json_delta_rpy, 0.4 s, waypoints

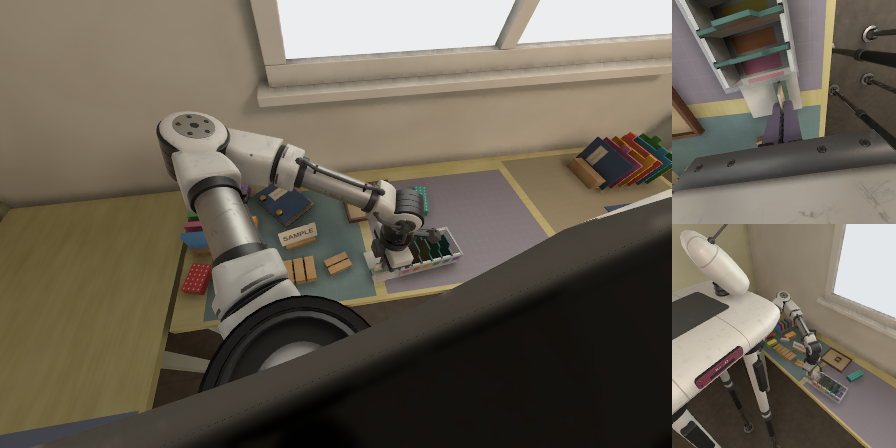R 446 -240 61, -1 0 -100, -99 10 1, 3. Base. Head -20 56. Camera 236 -25 649, 52 -19 -83, -35 -94 0

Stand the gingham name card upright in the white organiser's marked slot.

{"arm": {"position": {"x": 0.1, "y": 0.0, "z": -3.3}, "grip": 0.04}}
